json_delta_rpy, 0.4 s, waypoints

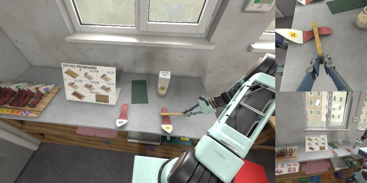R 443 -157 48, 1 63 -78, 99 9 9, 13. Base. Head 6 49. Camera -2 143 761, 66 7 -75, 10 -99 0

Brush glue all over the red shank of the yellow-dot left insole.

{"arm": {"position": {"x": 1.5, "y": -23.2, "z": -1.7}, "rotation": {"roll": -0.5, "pitch": 0.0, "yaw": 0.1}, "grip": 0.07}, "head": {"pan": -0.2, "tilt": -0.1}}
